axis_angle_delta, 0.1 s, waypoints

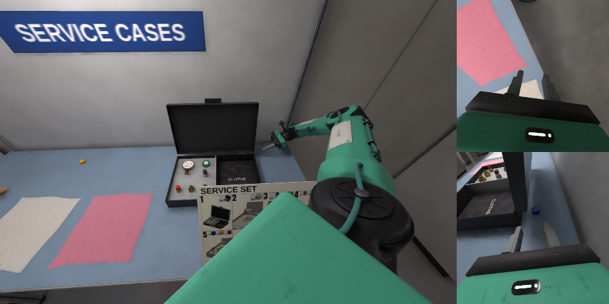R 510 -658 66, 46 77 -44, 86 -52 0, 44. L 545 357 211, 1 0 -100, -30 95 0, 40. Base. Head -40 43. Camera 118 -55 666, 56 -47 -68, -64 -76 0

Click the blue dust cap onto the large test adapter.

right position: 0.1 0.1 -0.2
left position: 0.0 0.1 0.0; rotation: 0.34 -0.81 0.47 0.1
base: 0.0 0.0 0.0
